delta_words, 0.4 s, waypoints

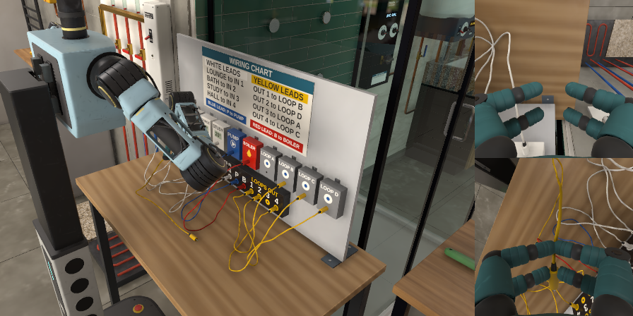R -195 642 1121, -14 99 5, 35 0 94, 0, tips 19 -4 108, 19 6 108, -19 11 107, -19 -11 107. L -398 680 1510, 3 100 2, -62 0 78, 24, tips 19 20 109, 19 -20 109, -19 -20 109, -19 20 109. Base. Camera 884, 0 49 87, 100 -1 0

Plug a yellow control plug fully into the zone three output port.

R left 22 up 131 away 22 tipaway 1 ccw 27 tipleft 4t500512489i500481482m500483485r500518485 L left 1 away 1 tipaway 0 open 1t500500500i500499500m500500500r500500500 B500500500
